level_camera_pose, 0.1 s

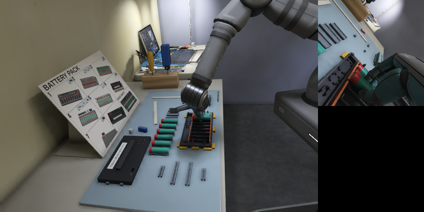R 102 441 759, 13 97 22, 22 -25 94, 13, tips 12 26 105, 18 52 106, 3 53 105. Base. Camera 481, -5 45 89, 99 12 0
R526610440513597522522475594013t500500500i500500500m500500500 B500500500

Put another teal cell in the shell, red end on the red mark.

R526611440507597523523476594000t501512497i499490497m500496499
